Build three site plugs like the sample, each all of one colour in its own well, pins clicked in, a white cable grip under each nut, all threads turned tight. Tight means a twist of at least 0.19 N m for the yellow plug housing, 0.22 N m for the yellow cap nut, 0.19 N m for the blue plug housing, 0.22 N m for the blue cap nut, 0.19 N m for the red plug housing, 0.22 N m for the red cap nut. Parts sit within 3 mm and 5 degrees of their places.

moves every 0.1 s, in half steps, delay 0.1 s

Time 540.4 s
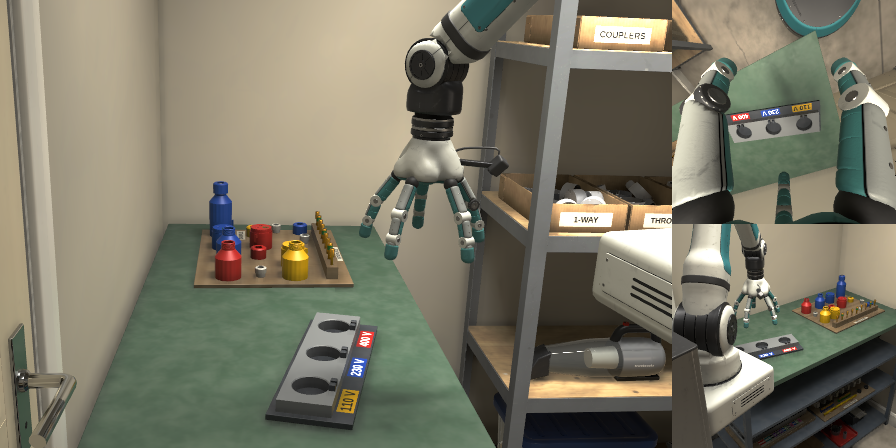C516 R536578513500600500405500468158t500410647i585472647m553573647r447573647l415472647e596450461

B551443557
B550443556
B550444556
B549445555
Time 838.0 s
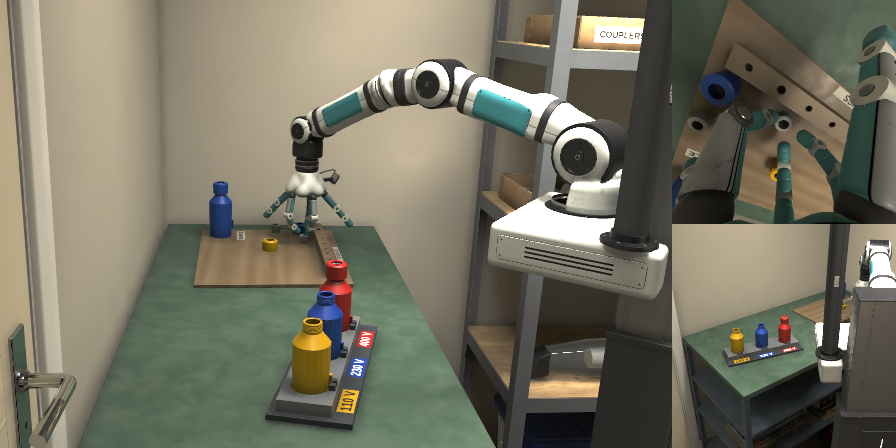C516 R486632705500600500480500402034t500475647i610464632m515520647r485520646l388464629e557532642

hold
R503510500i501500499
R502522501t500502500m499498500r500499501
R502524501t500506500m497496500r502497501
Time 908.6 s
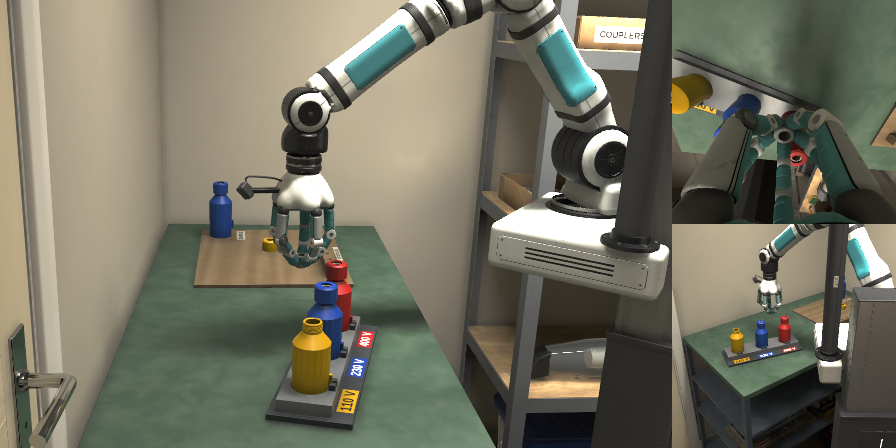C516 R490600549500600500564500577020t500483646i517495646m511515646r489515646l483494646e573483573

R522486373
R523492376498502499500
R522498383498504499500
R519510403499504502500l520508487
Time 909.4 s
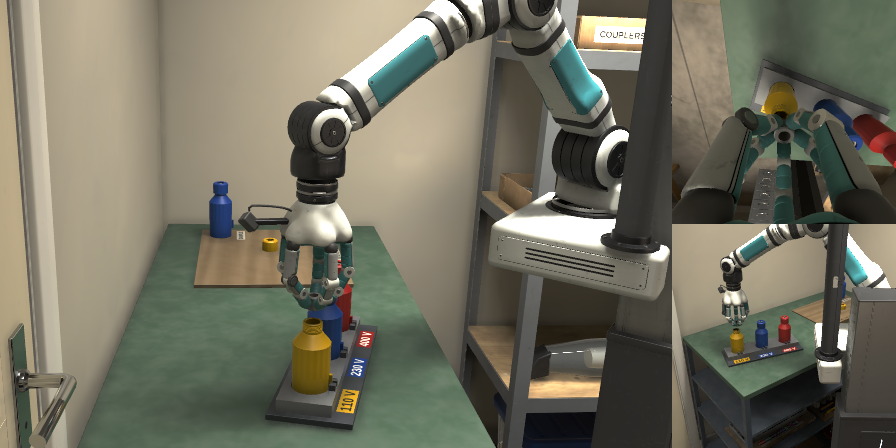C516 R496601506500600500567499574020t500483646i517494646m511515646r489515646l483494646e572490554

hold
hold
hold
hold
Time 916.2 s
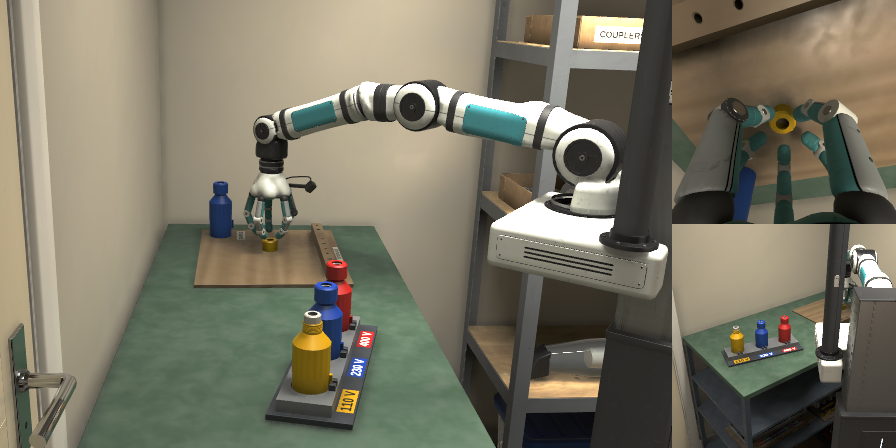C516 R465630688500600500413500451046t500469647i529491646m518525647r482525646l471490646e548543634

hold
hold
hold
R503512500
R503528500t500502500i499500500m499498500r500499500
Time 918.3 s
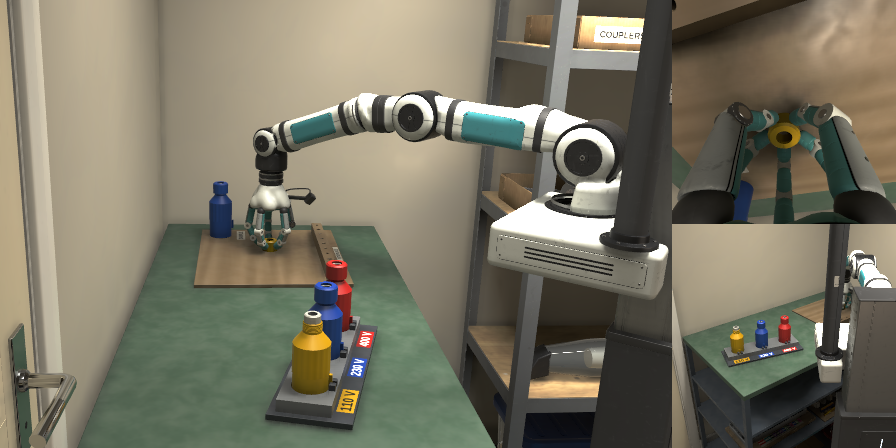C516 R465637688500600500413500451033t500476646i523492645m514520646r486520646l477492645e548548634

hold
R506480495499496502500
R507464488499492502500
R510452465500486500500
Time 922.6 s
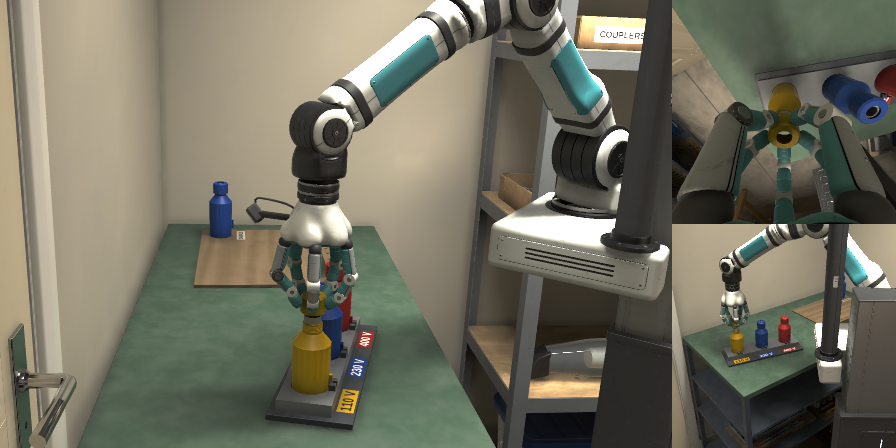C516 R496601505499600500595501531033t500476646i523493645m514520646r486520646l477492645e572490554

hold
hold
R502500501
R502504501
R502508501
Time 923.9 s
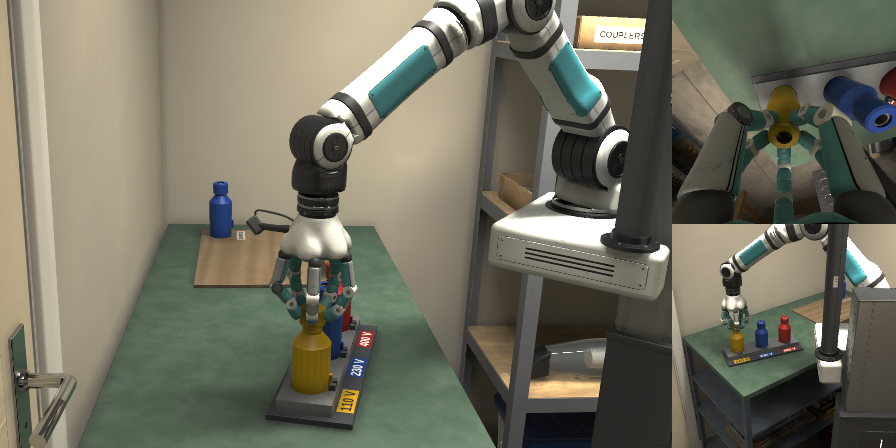C516 R496606505499600501595501531033t500476646i523493645m514520646r486520646l477492645e571491553

hold
R502500501500532500500t500518490i476509486m485478485r515478485l524510486
R502500501500566500500t500516492i478509488m487480487r514480487l521509488
R502500501500588500500t500515492i480508489m488481488r512481488l520508489
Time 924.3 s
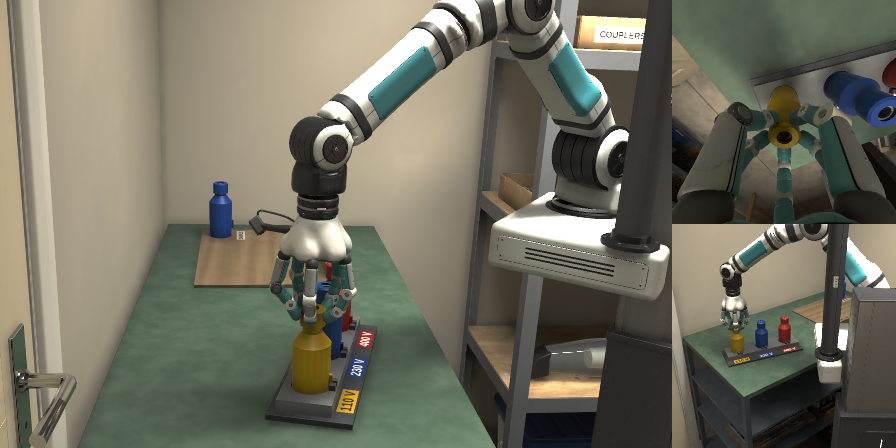C516 R496606505499600501599501516033t500476646i523492646m514520646r486520646l477493645e571492553

R502500501500600500500t500513494i482508491m489483490r511483490l518507491
R502500501500608500500i483508491m489484490r510483490l517507491
R502500501500610500500t500512494r510484491l516506492
R502500501500608500500i484507492m489485491r509484491
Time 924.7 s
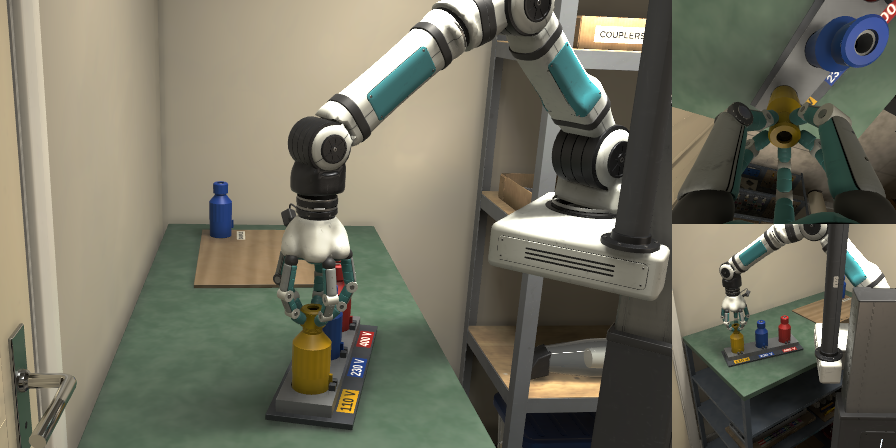C516 R496606505500600501584501445033t500476646i524492646m515520646r486520646l477493646e570492553

R502500501500608500500
R502500501500608500500t500512494m489486491l515506492
R502500501500610500500r509485492
R502500501500610500500m490486491
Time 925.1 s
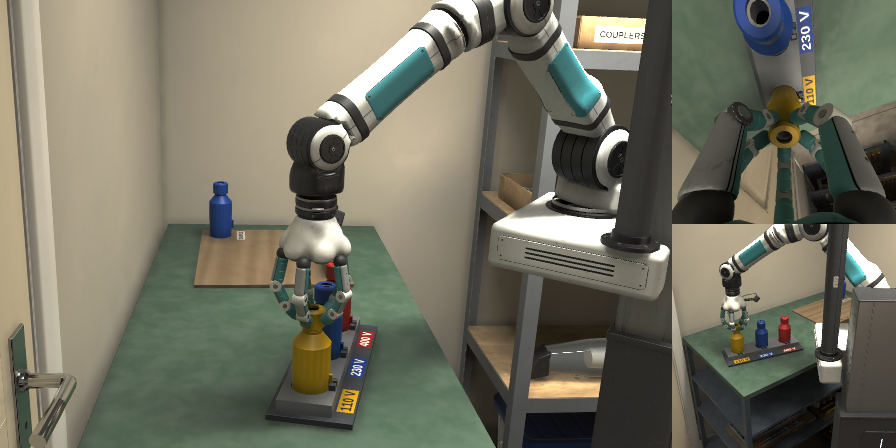C516 R496606505501600501520501402033t500476646i524492646m515520646r486520646l477492646e570492553

R502500501500608500500t500511494
R502500501500608500500
R502500501500608500500
R502500501499610502500
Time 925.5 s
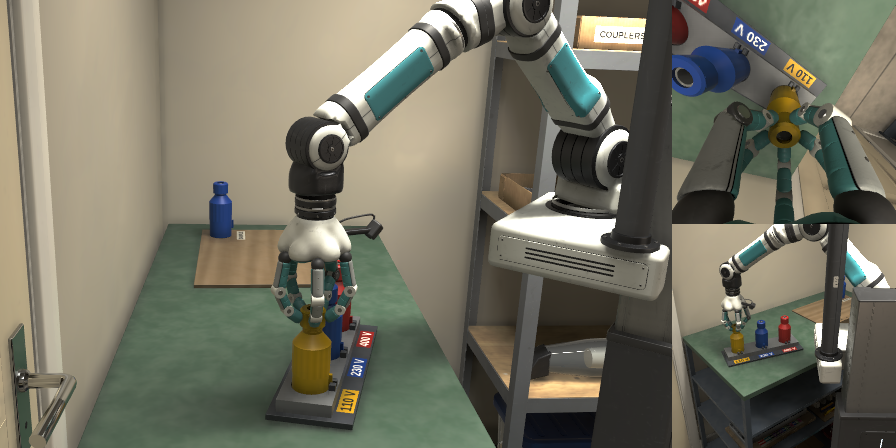C516 R496606505501600500444501417033t500475646i524492646m515520646r486520646l477492646e570492553

R502500501499610502500
R502500501500608500500
R502500501498608499500
R502500501498608499500
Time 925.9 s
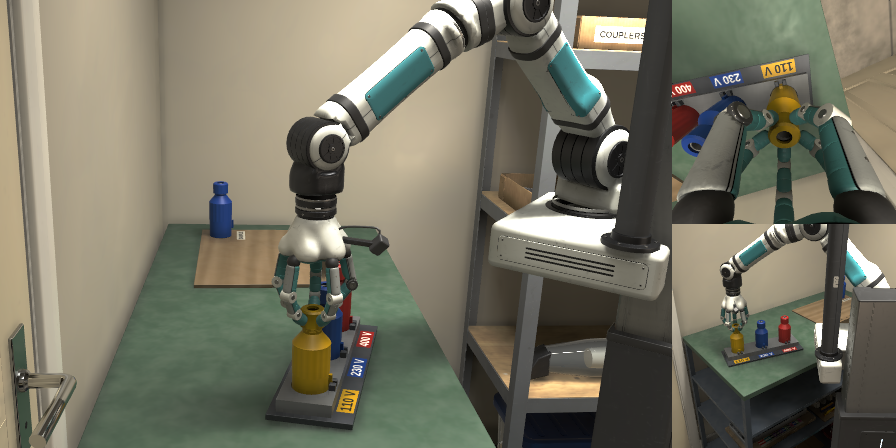C516 R496606505501600500402501482033t500475646i524492646m515520646r486520646l477492646e570492553

R503500502500608500500
R502500501500610500500
R502500501500610500500
R502500501500608500500
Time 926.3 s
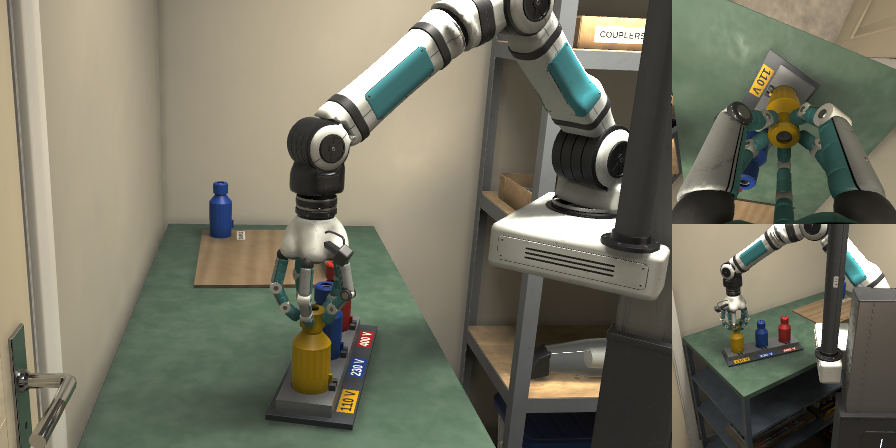C516 R496607505500600499419501558033t500475646i524492646m515520646r486520646l477492646e570492553

R502500501499608502500
R502500501499608502500
R502500501500608500500
R502500501500608500500t500511495i485508492m490487492l515505493
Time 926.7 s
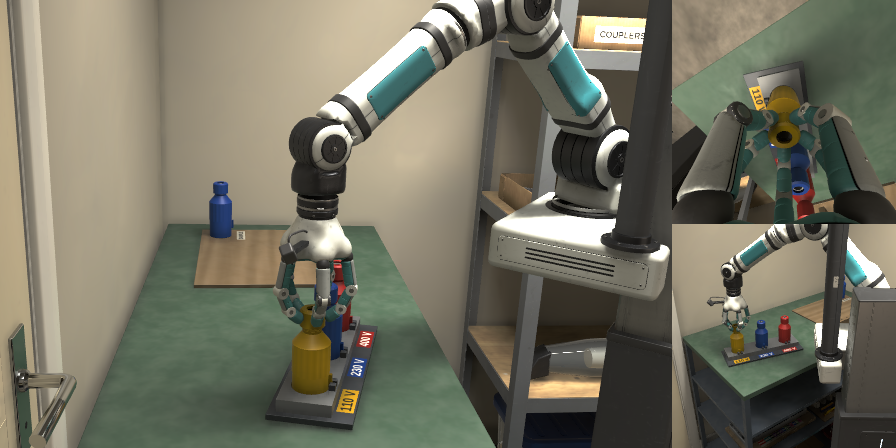C516 R496607505499600499484501599033t500476646i524492646m515520646r486520646l477492646e571491553

R502500501500610500500
R502500501500602500500
R502500501500588500500r509486492
R502500501500560500500t500505498i493503497m495493497r504493497l507503497
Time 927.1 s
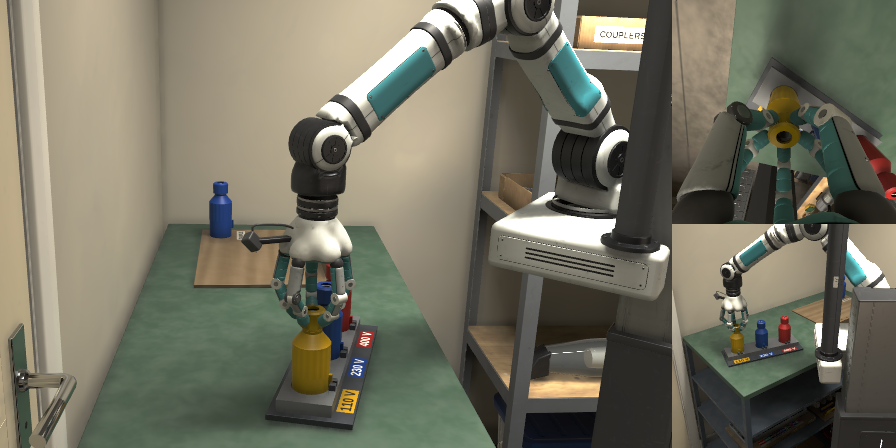C516 R496607505500600500556500583033t500475646i524493646m514520646r485520646l477492646e570492553

Rt500499500i500499500m500499500r501500500l500501500
Ri501500500m501500500r500501500l499500500
Rt500499500i501500500m500501500
Ri501500500m500501500r500500499
Rt500499500i501500500m501501500r499501500l499499500
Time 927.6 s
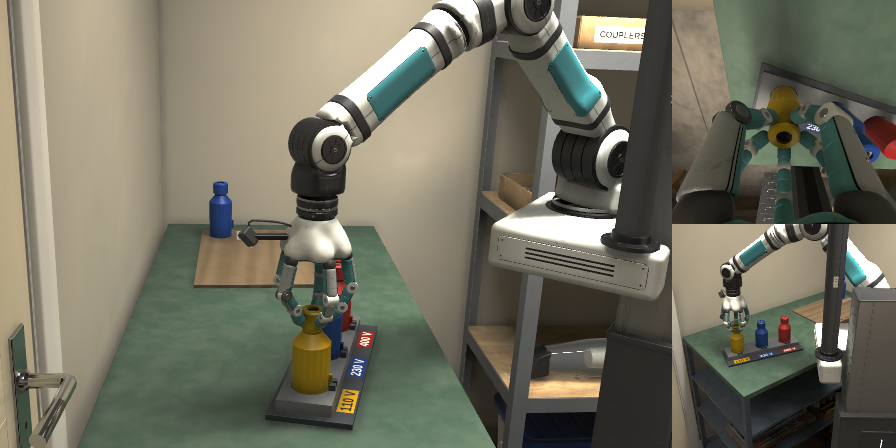C516 R496607505500600500571500571038t500474646i525492646m515522647r484522646l475492646e570492553

Rt500496500i504499500m502503500r498503500l497499500
Ri503499500r497503500l496499500
Rt500498500r498502500
Rt500499500i502499500m501501500
Rt500499500m501501500
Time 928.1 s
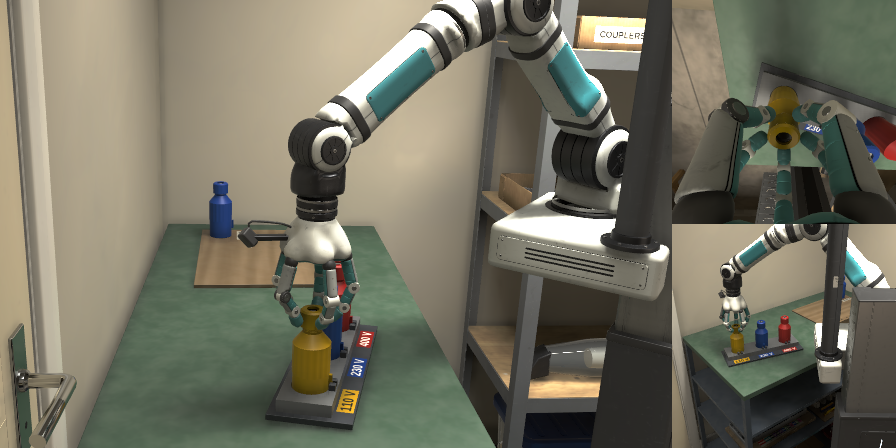C516 R496607505500600500570500571045t500470646i529491646m517525647r482525646l471491646e570492553

R503496500500480500500r500501500l499500500
R503496500502448501500
R502498501502422501500t500499500m501500500
R503498502500406500500
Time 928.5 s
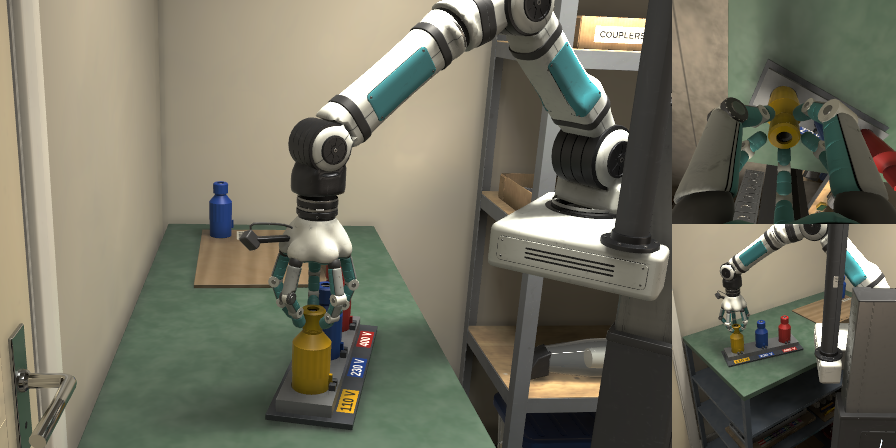C516 R496607505499600500551500586046t500469646i530490646m518526647r482525646l470490646e570492553

R502498501500398500500
R502498501500396500500
R502498501500396500500
R502498501501396498500
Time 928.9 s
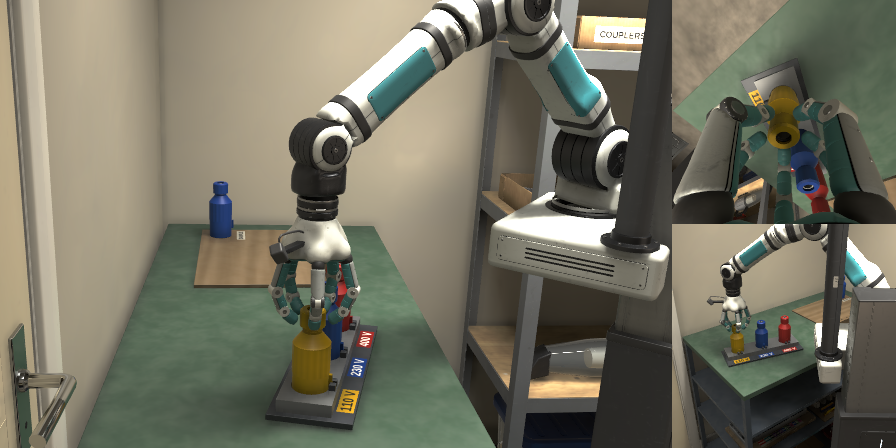C516 R496607505499600500479500598047t500468646i530490646m519525647r482526646l470490646e571492553

R502498501501396498500
R502500501500394500500
R503498502498392499500
R503498502500390500500
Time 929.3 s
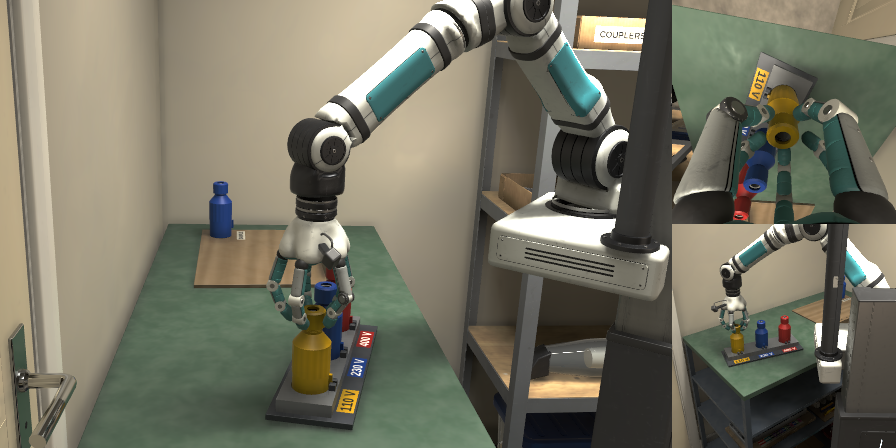C516 R496607505500600500417500556047t500468646i530490646m519525647r482526646l470490646e570492553

R502498501500390500500
R503498500500392500500
R502498501500392500500
R502498501500390500500
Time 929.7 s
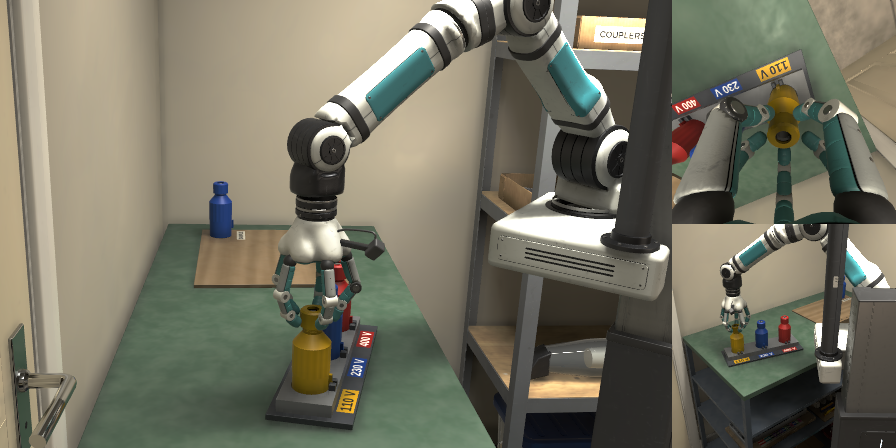C516 R496607505500600500402500479047t500468646i530490646m519525647r482526646l470490646e570492553

R502498501500390500500
R502498501500390500500
R503498502500392500500
R504498501500392500500
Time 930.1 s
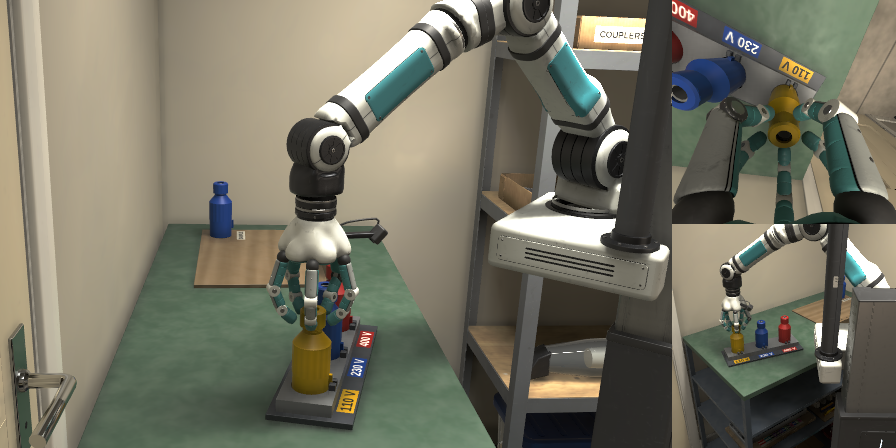C516 R496607505500600500447500415047t500468646i530490646m519525647r482526646l470490646e570492553

R503498500500390500500
R502498501499390502500
R502498501499390502500
R502496501500392500500
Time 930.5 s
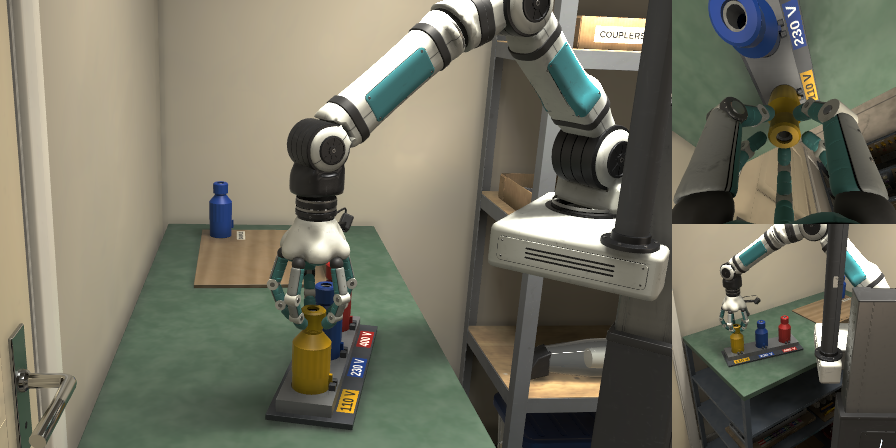C516 R496607505500600500524500403047t500468646i530490646m519525647r482526646l470490646e570492553

R502498501500392500500
R502498501500390500500
R503498502500390500500
R504498501499390502500
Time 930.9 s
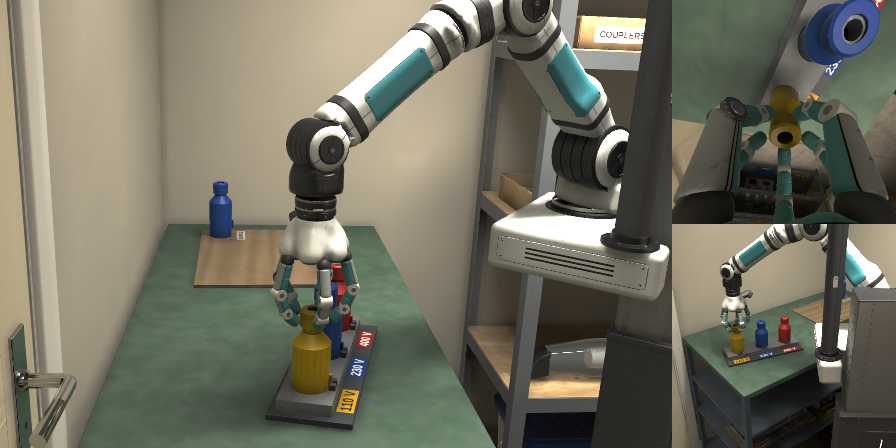C516 R496607505501600500587499450047t500468646i530490646m519525647r482526646l470490646e570492553

R504498501499392502500i499500500m499499500r500499500l501500500
R502498501500402500500t500504500i496501500m497496500r502496500l504501500
R502498501502418501500t500507500i493502500r504494500l507502500
R502498501500450500500t500510500i496502500m497496500r503496500l504501500
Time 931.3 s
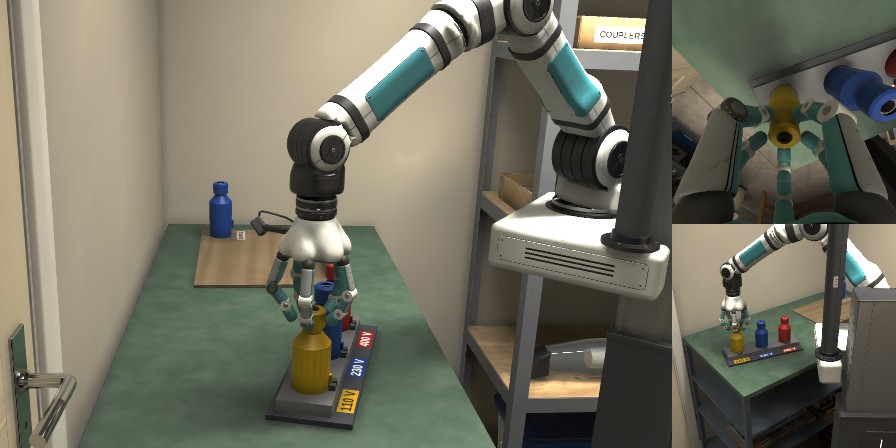C516 R496607505500600500598500522043t500470646i528491646m517524647r483524646l472491646e570492553

Rt500504500i496502500m497496500r503496500l504501500
Rt500499500i500501500m499499500r500501500l505502500
R502498501499504502500t500502499i498500499m498497499r502498499l502501499
R502498501499528502500t500508497i491502496m494492495r506492496l507502496
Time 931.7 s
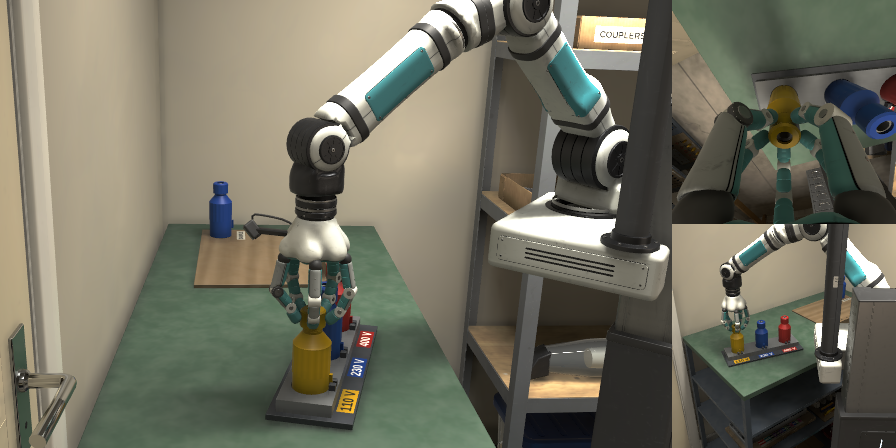C516 R496607505500600500593500536038t500474647i526492647m516522648r484522647l476492647e570492553

R503498502500560500500t500512495i485505492m490486492r510486492l514504492
R502498501500586500500t500513494i482506491m488484490r511484491l517505491
R502498501500602500500i483506492r510485491
R503498502500608500500i484506492
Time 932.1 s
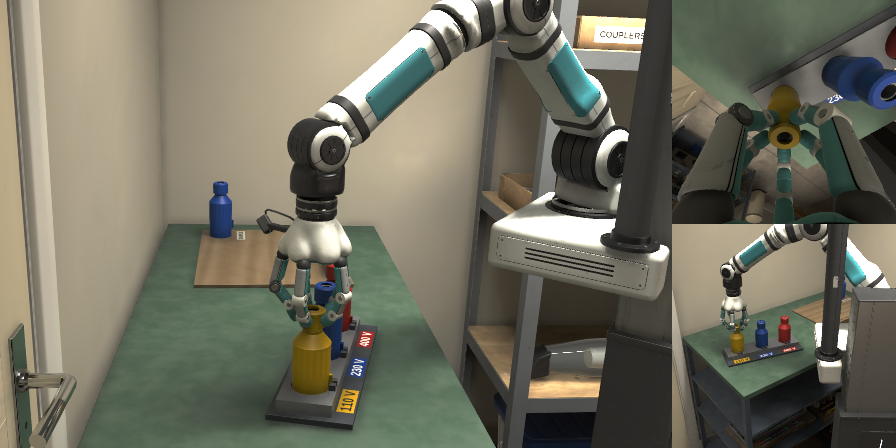C516 R496607505500600500599500489034t500476646i524492646m515521647r485520646l477493646e570492553

R503498502500610500500m488486491
R502498501500610500500
R502498501500608500500
R503496502500606500500
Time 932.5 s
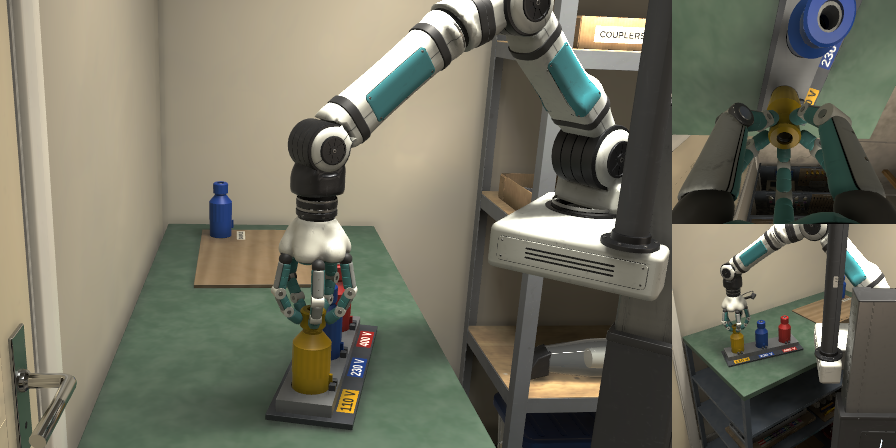C516 R496607505500600500561500421034t500476646i524492646m515521646r485520646l477493646e570492553

R504496501500604500500
R503498500500604500500
R503498500500606500500
R502496501500606500500
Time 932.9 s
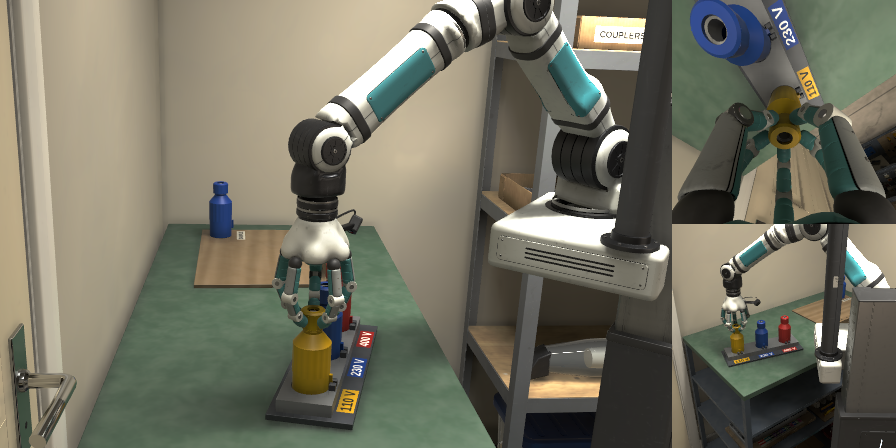C516 R496607505500600500490500401034t500476646i524492646m515521646r485520646l477493646e570492553

R502496501500604500500
R503498500500604500500
R503498500499606502500t500513494i484506492r511486491l515505493
R503496500499606502500
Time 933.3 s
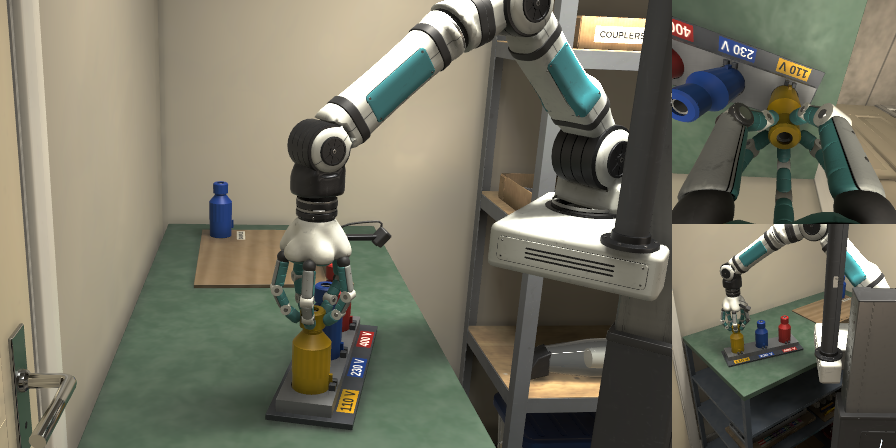C516 R496607505500600501423500436034t500476646i524492646m515521646r485520646l477493646e570492553

R502496501498604499500
R502498501498604499500
R502498501500606500500
R503498500500606500500
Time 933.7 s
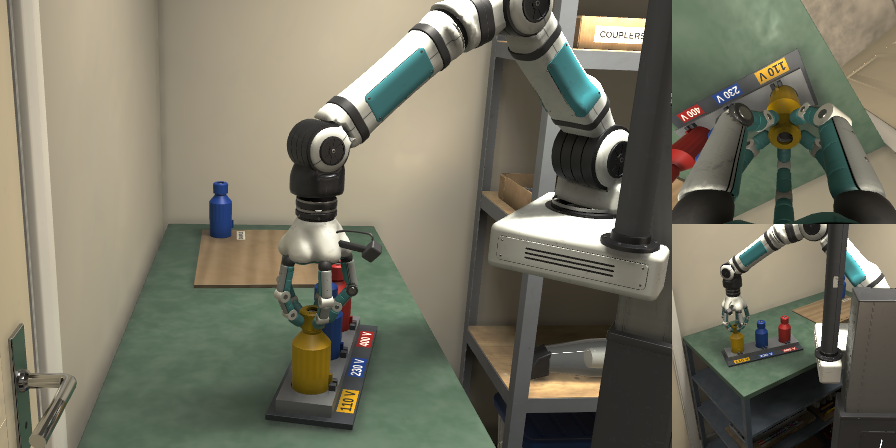C516 R496607505501600500400501507034t500476646i524492646m515521647r485520646l477493646e570492553

R503498500500606500500
R502498501499604502500
R502498501500604503500
R502496501500606500500
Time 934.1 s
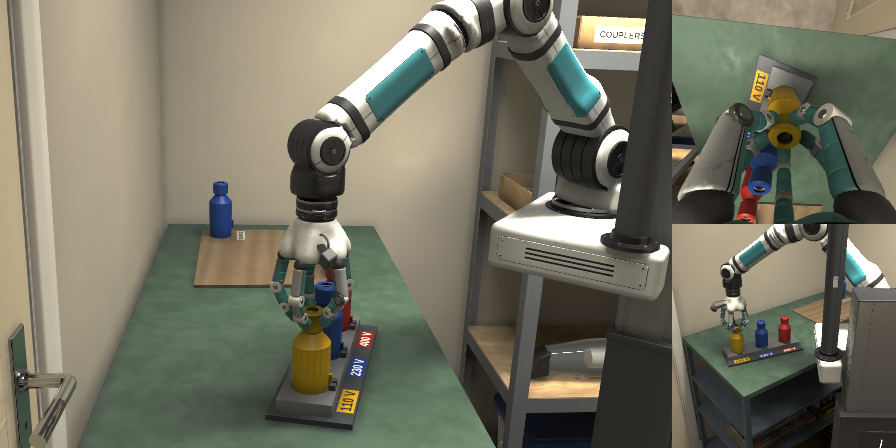C516 R496607505500600500433500574034t500476646i524492646m515521647r485520646l477493646e570492553

R502496501500608500500
R502498501500610500500
R502498501500610500500
R502496501500610500500
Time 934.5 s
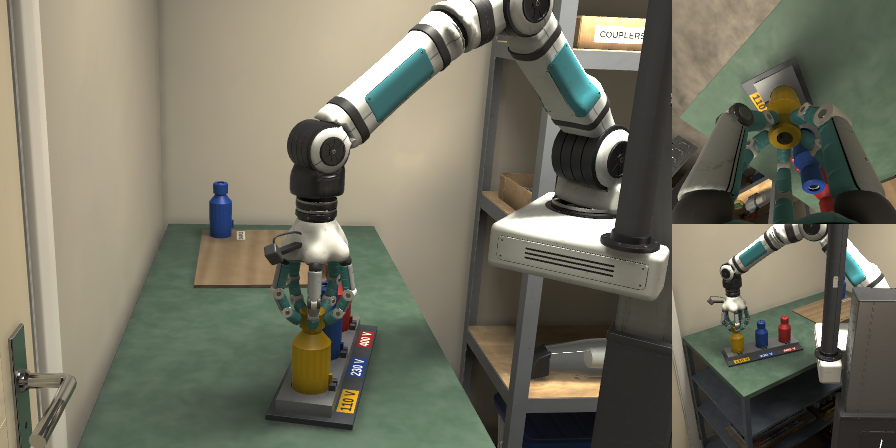C516 R496607505500600500506500600034t500476646i524492646m515521646r485520646l477493646e570492553

R502496501500600500500
R502496501500586500500i484507492l515504493
R502496501502558501500
R503496502502526501500
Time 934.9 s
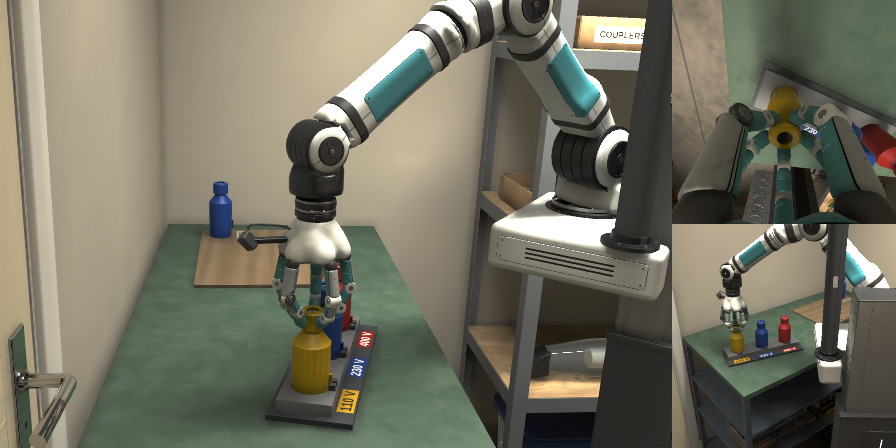C516 R496607505501600500568500573034t500476646i524493646m515521647r485520646l477493646e570492553

hold
hold
R502498501499498502500t500512494i486506493m489487492r510487492l513504494
Rt500506498i493503497m495494497r504494497l506502498
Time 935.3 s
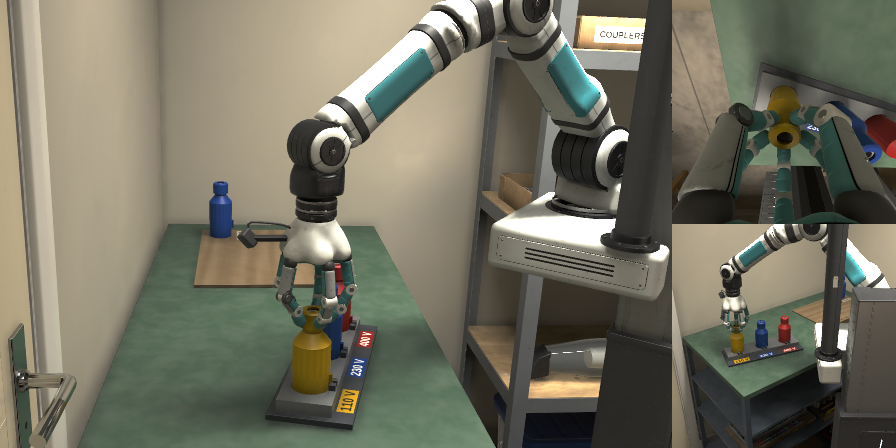C516 R496607505500600500572500570034t500476646i524493646m515521647r485520646l477493646e570492553

R502496501500498500500t500499500i500499500m501500500r501500500l500500501
Ri501500500r500501500l499500500
Ri501500500m501500500
R503498502500494500500t500500499m500500499r500500499l499500499
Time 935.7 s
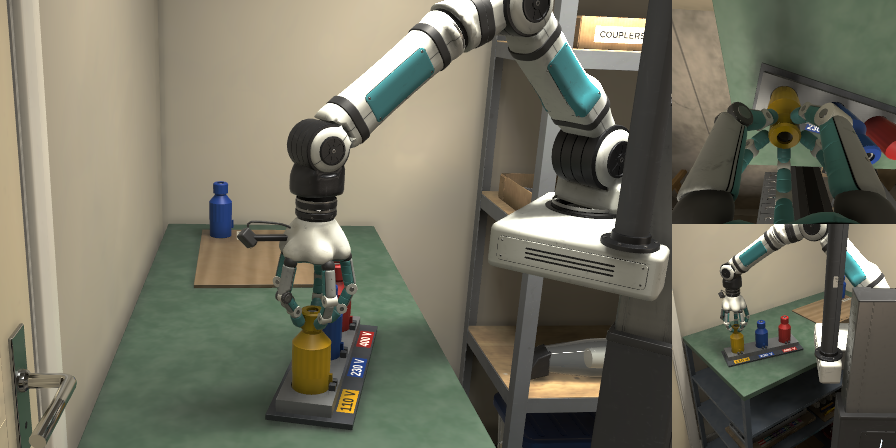C516 R496607505500600500571500570037t500475647i526492647m516522647r484522647l476492647e570492553

R503498502500470500500t500498499i501500499m501501499r499501499l498499499
R502498501500440500500t500494500i505498500m503504500r497504500l495498500
R503498500500414500500t500494500m503504500r497505500l495498500
R503498500500398500500i503498500m501502500r498503500
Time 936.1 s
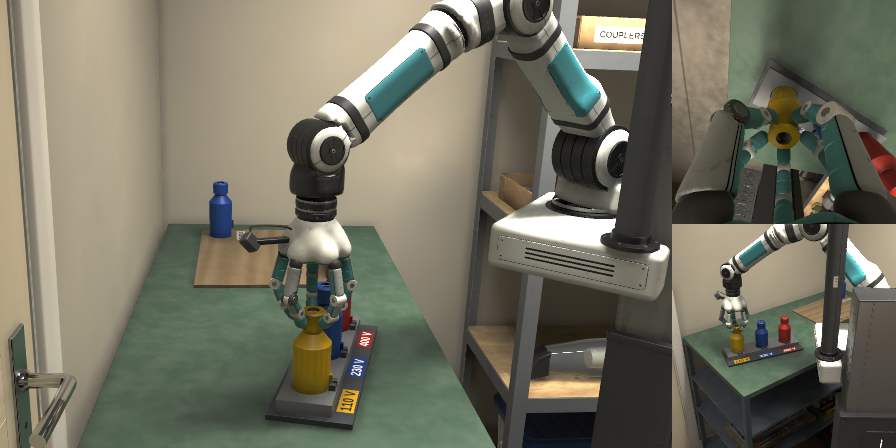C516 R496607505500600500547500588044t500471646i528491646m518525647r482524646l472491646e570492553

R503498502500392500500t500499500r500501500
R503498502500390500500
R502498501500390500500
R502498501500390500500
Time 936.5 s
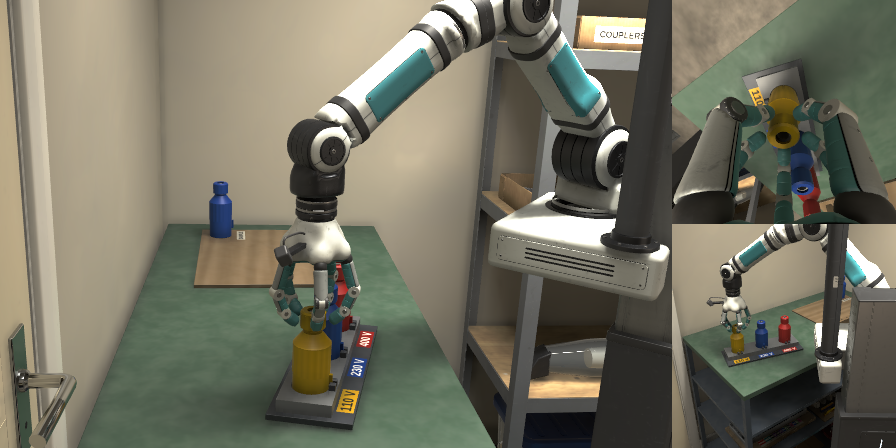C516 R496607505500600500470500595048t500468646i530490646m519526647r481526646l470490646e570492553

R502498501500390500500
R502498501500390500500
R502498501500392500500
R502498501500392500500
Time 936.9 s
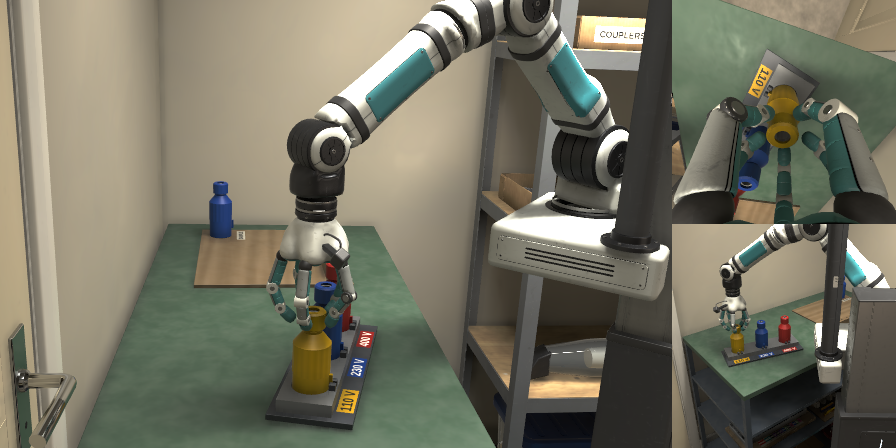C516 R496607505500600500411500545047t500469646i530490646m519526647r481526646l470490646e570492553

R503498502500390500500
R503498502498390499500
R502498501500390500500
R502498501500390500500
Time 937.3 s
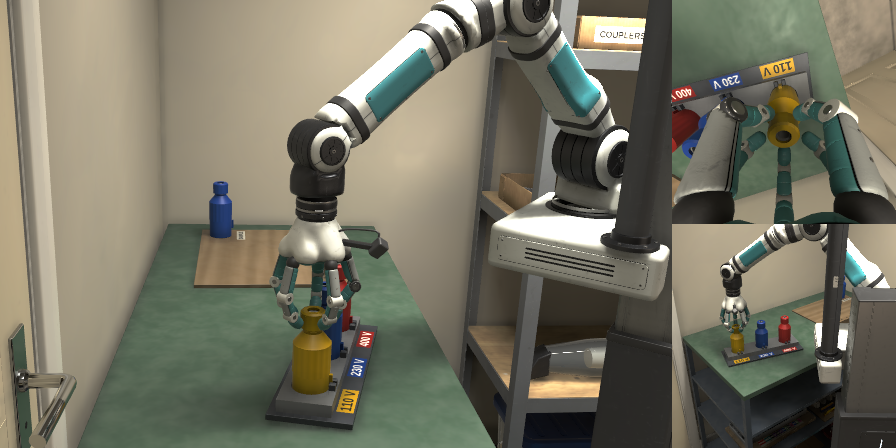C516 R496607505500600500406500467047t500469646i530490646m519526647r481526646l470490646e570492553

R503498500500390500500
R503498500500392500500
R502498501500392500500
R502498501500390500500
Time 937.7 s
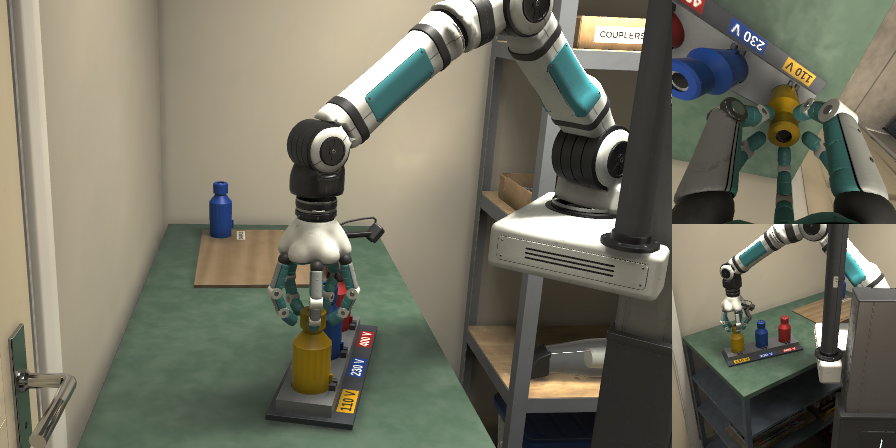C516 R496607505500600500458500409047t500469646i530490646m519526647r481526646l470490646e570492553

R503498502500390500500
R503498502500390500500
R502498501499390502500
R502498501499390502500
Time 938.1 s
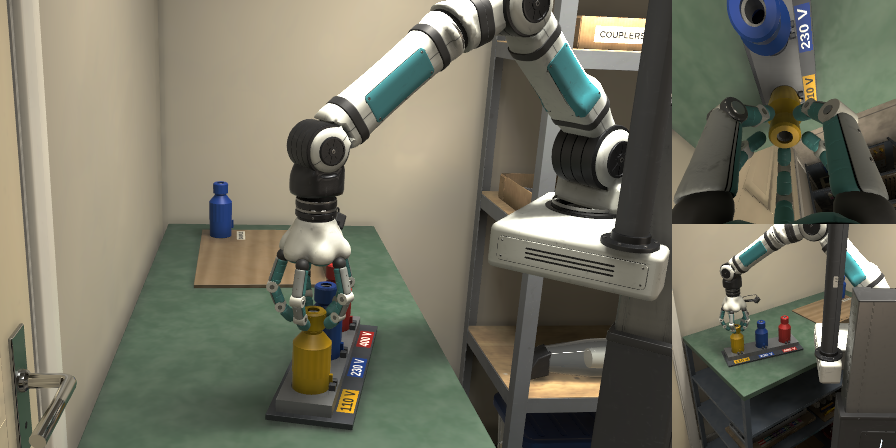C516 R496607505500600500537500407047t500469646i530490646m519526647r481526646l470490646e570492553

R503498500500390500500
R503498500500390500500
R502498501500392500500
R503496502500392500500t500499500i501500500
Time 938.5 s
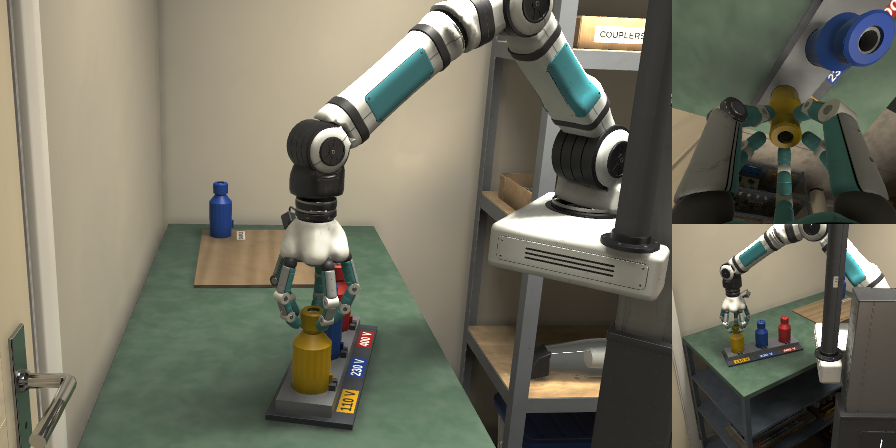C516 R496607505500600500593500462047t500469646i530490646m519526647r481526646l470490646e570492553

R503496502500398500500t500503500i497501500m498497500r502497500l503501500
R502498501499410502500t500507500i494502500m496494500r504494500l506502500
R502500501499440502500t500510500i491503500m494492500r506492500l509503500
R502498501500472500500t500504500i496502500m497496500r503496500l504502500
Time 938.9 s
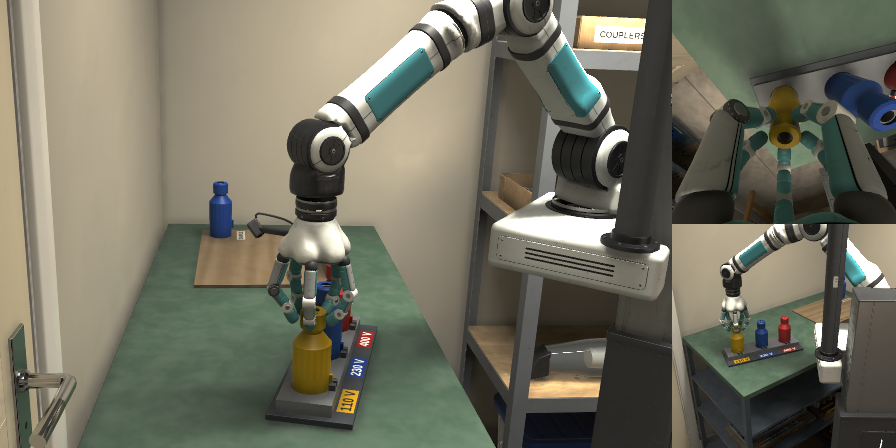C516 R496607505500600500595500530039t500473646i526491646m516523647r484523647l473491646e570492553

Rt500499500m501501500r500500499l504502500
Rt500504498i495501498m496494497r504494497l505502498
Rt500509496i488503494m492488493r508489494l511504494
Rt500513494i482505491m488483490r512484491l517505491
Ri483506491
Rm489485491
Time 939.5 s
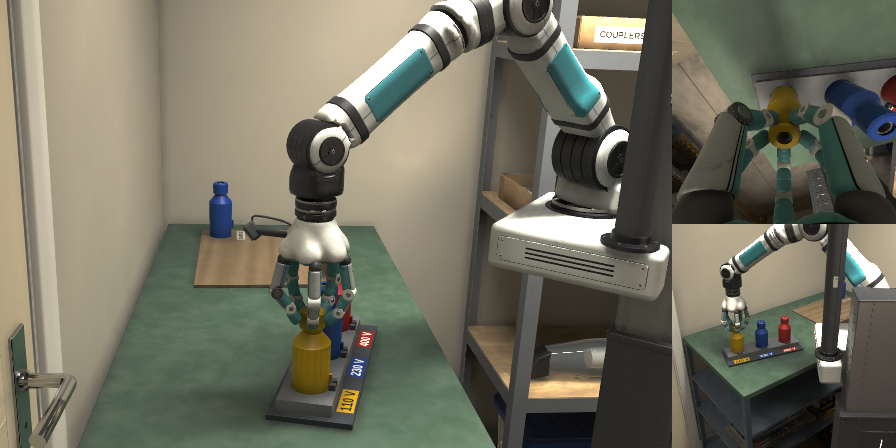C516 R496607505500600500593500536034t500476646i524492646m515520646r485520646l477492646e570492553

hold
R503496502500520500500
R503498502500552500500
R502498501500580500500
R502496501500598500500
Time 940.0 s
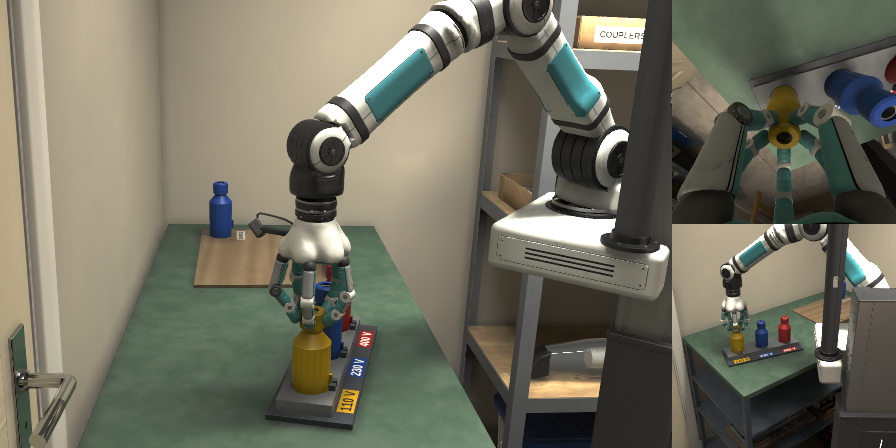C516 R496607505500600500599500512034t500476646i524492646m515520646r485520646l477492646e570492553

R502498501500606500500
R503498502500610500500
R503496502500610500500
R502496501500610500500
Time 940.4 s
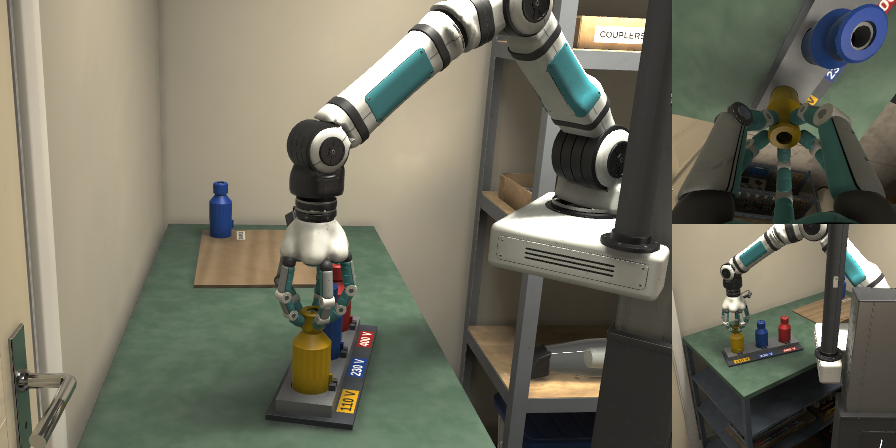C516 R496607505500600500579500439034t500476646i523492646m515520646r485520646l477492646e570492553

R503498500500610500500
R503498500500610500500
R504496501500610500500
R503496502500610500500
